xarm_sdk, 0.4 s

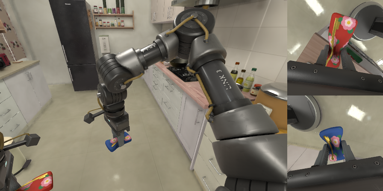R 467 -200 1007, 0 0 -100, 100 0 0, 35. L 467 106 1008, 0 0 -100, -100 1 0, 33. Base. Head -38 28. Camera 123 -56 1394, 70 -54 -47, -62 -79 0
right.set_servo_cartesian([467.3, -200.0, 1006.9, -179.8, -0.1, 89.9])
right.set_gripper_position(273)
left.set_servo_cartesian([466.8, 105.6, 1007.5, 179.9, -0.1, -90.4])
left.set_gripper_position(256)
base.move(0.0, 0.0, 0.0)
head.move(-38.0, 28.0)

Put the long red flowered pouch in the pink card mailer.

right.set_servo_cartesian([467.1, -199.7, 1007.1, -179.9, -0.1, 89.9])
right.set_gripper_position(270)
left.set_servo_cartesian([466.7, 106.3, 1007.5, 180.0, -0.1, -90.4])
left.set_gripper_position(253)
base.move(-0.1, 0.0, -10.2)
